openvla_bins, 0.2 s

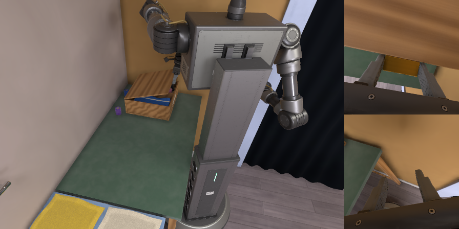R 407 -168 1423, -28 10 96, 93 -20 29, 50. L 20 -234 1398, -19 72 66, 20 -63 75, 60. Base. Camera 969, 6 -75 -65

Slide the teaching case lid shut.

128 128 128 128 128 128 115 130 131 130 128 128 128 130 128 128 128
